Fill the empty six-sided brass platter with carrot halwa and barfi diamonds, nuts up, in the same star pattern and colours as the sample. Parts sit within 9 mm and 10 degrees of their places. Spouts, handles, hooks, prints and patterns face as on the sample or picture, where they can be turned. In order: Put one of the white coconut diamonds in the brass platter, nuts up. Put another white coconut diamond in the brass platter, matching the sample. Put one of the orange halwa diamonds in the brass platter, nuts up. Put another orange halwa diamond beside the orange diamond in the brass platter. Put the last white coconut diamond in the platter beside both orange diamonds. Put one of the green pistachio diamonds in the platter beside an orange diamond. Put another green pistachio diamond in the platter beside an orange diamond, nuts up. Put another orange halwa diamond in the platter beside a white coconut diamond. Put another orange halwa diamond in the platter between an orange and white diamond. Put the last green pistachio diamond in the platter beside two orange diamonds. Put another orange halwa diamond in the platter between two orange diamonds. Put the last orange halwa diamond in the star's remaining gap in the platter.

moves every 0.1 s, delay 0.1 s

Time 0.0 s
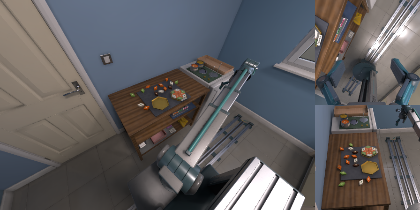C549 R637640407495599513592510461096e623589382

hold
B500505500
B500518500
B500535500
B500548500
B500552500
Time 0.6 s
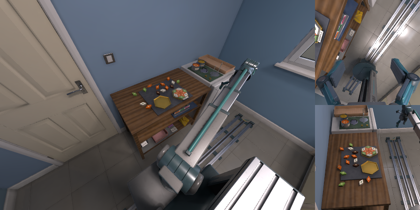C549 R635640408494599513592510463096e624589384

B500546500
B500533500
B500515500
hold
hold
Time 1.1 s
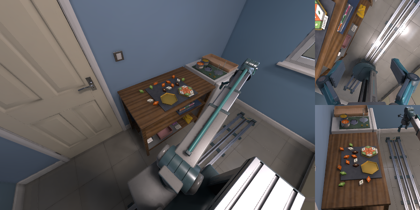C549 R637637411495599513592509463096e624586386

hold
hold
hold
hold
R495500507501497500460
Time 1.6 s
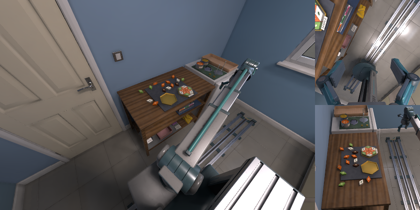C548 R636637412495599513592510462096e622587387

R490500515502494501460
R481500530503489502460
R473500543505484502500
R466500554506480503500
R461501561508478503500
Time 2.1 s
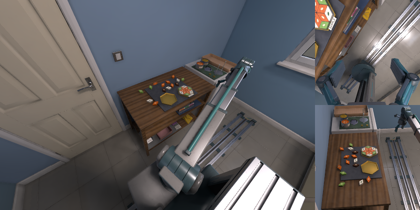C548 R630637421492598515596512474094e620587393

R459501564509477503460
R458502565510478503469
R457503565510478503500
R458504565510479503500
R458505565510479502500
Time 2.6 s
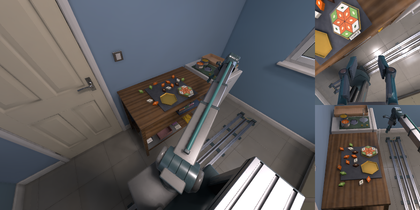C548 R614638446482596523598517505047e611588411

R458505565511479502500
R458506565511480502500
R458507564511481502500
R459509564511482502500
R459510564512483502500
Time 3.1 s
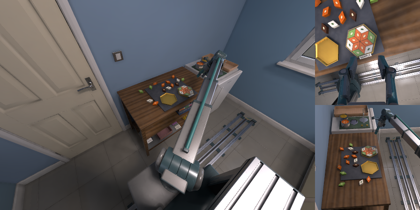C548 R598640471473592529593517533047e603592431

R459511563512483501500
R460513563512484501500
R459515563512485501500
R460516562512486501500
R460517562512486502500
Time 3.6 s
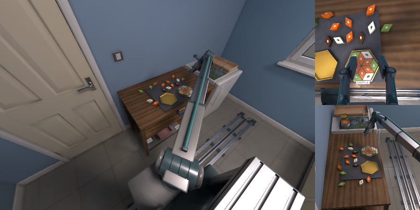C548 R582645496464586536583511555047e594599450

R461519561512487502500
R461522561512488502500
R463523558511489501500
R468521549510491501500
R476517538508493501500
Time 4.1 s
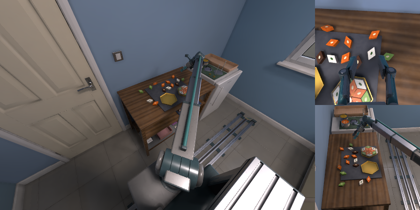C548 R567653519456579542572503569047e585609470

R485511523
hold
hold
hold
hold
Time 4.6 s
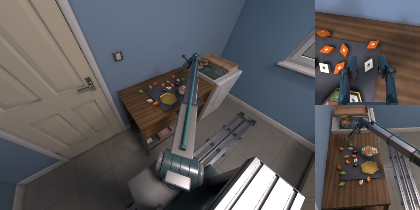C548 R562657527453576544569500573047e582614478

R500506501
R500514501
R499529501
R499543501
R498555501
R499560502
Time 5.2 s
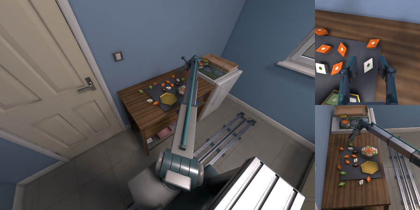C548 R562664527453576544569500573047e581620478

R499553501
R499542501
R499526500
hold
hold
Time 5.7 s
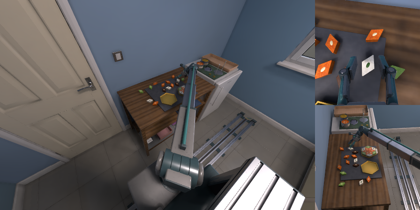C548 R562682527453576544569500573047e581637478

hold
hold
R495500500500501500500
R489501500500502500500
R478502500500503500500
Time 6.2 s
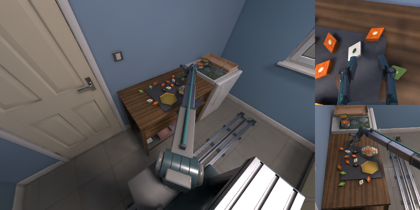C548 R561684527453576544569500573047e581638478

R469503500500504500500
R467504501500504500500
R472503501500504499500
R482502500
hold
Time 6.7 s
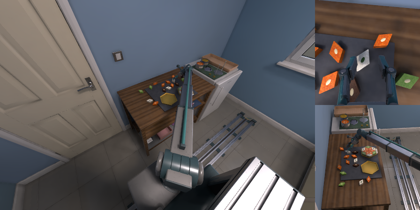C548 R552685528455577546572500569047e571639477

hold
R499500500
hold
hold
R498504500500497501500
R496508500500495501500
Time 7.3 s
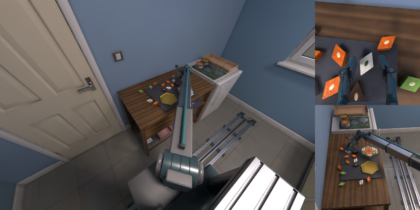C548 R549685528456577547573500569047e568639477

R496513500
R497515501500497500500
R498514500
R499511500
R500507500
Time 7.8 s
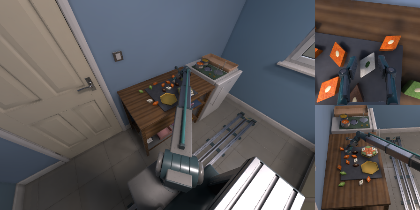C548 R548690528454577545570500572047e568643478

hold
hold
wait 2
R500500500500500500486
hold
hold
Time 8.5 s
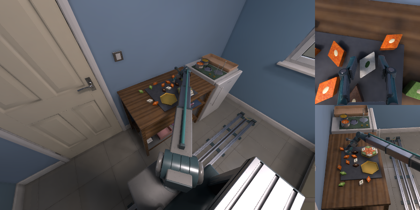C548 R548691528454577545570500572047e568645478

hold
hold
hold
R500496500
R500489500
R499477496
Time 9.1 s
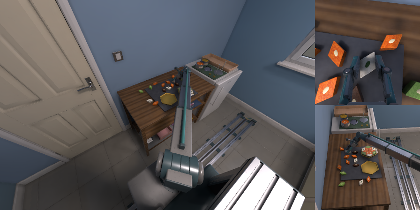C548 R548690528454577545570500572035e568645478

R499464489500502500500
R498459475500505500500
R497462457500509500500
R496472442500512500500
R495482433500514500500
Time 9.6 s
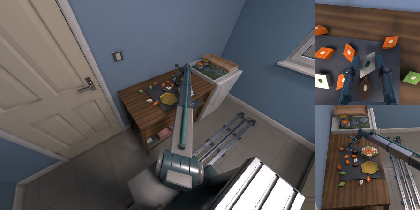C548 R547678520456577547573500568035e567634471

R495490428500514500500
R494496426500515500500
R494499426500515500500
R494500426500515500500
R494500426500515500500
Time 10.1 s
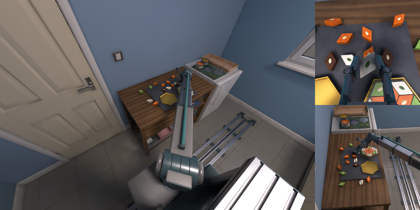C548 R545674492466577555585500552035e559630440

R495500426500515500500
R495501426500515500500
R495502426500515500500
R494505427500514500500
R494510429500514500500
